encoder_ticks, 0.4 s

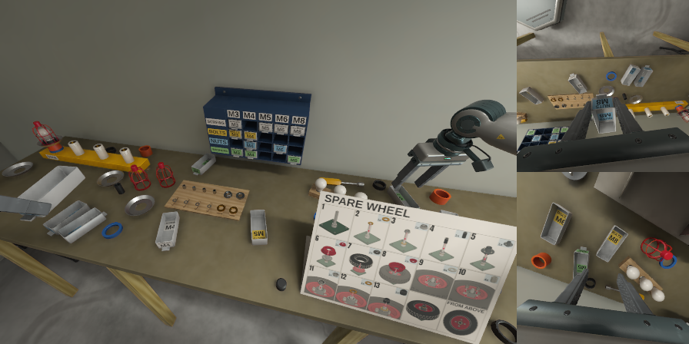R joints 89 76 -86 102 -95 81 -153, 583 -530 161, 22 0 -97, 2 100 0, 68. L joints 112 94 -86 139 90 -82 36, 442 432 299, 53 -9 -84, 17 99 0, 51. Torso joints 733. Base. Head -5 40. Camera 138 -7 618, 76 -6 -64, -8 -100 0
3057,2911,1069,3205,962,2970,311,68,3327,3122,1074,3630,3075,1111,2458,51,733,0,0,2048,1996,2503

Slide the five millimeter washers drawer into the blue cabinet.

2994,2902,1037,3051,978,2915,186,68,3343,2884,1035,3685,3012,1135,2721,40,733,0,0,2048,1996,2503
